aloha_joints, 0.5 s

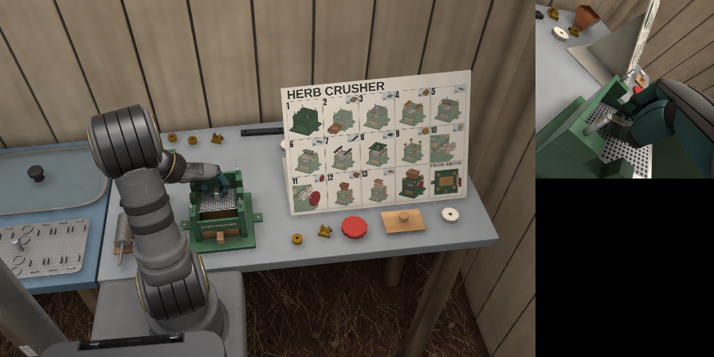R joints -14 10 3 132 -53 66 140, 365 -50 96, 1 -20 -98, 5 -98 20, 6, tips 12 31 104, 18 50 107, 4 50 107. Torso joints 531. Base. Camera -371 -164 956, 66 0 -75, -6 -100 -5
[-0.246, 0.182, 0.061, 2.299, -0.930, 1.157, 2.440, 0.08, 0.012, 0.031, 0.104, 0.018, 0.050, 0.107, 0.004, 0.050, 0.107, 0.531, 0.000, 0.000, 0.000]

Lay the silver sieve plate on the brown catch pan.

[-0.239, 0.185, 0.057, 2.344, -0.931, 1.096, 2.468, 0.00, 0.013, 0.053, 0.095, 0.017, 0.037, 0.103, 0.003, 0.042, 0.104, 0.531, 0.000, 0.000, 0.000]
